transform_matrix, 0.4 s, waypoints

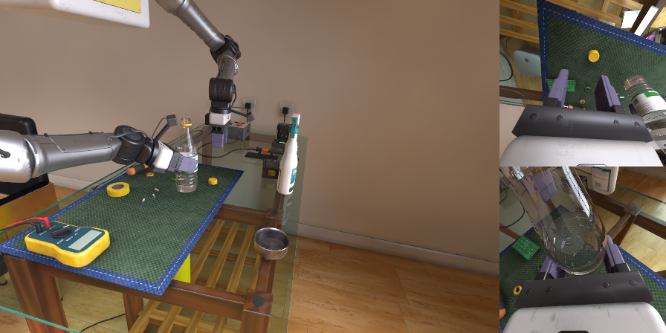R 236 53 131, 58 70 -41, 77 -63 0, 59. L 275 227 147, 0 0 -100, 10 -100 0, 46. Base. Camera 556 -590 421, -18 90 -38, 97 23 8
right matrix: 0.257 0.773 0.580 0.236 0.319 -0.634 0.704 0.053 0.912 0.004 -0.409 0.131; gripper: 0.059
left matrix: 0.995 0.098 -0.004 0.275 0.098 -0.995 -0.002 0.227 -0.004 0.001 -1.000 0.147; gripper: 0.046
base: 0.000 0.000 0.000

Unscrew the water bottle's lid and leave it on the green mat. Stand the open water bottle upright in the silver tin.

right matrix: 0.256 0.772 0.582 0.243 0.317 -0.635 0.704 0.050 0.913 0.004 -0.407 0.133; gripper: 0.054
left matrix: 0.995 0.099 -0.004 0.275 0.099 -0.995 -0.002 0.227 -0.004 0.001 -1.000 0.147
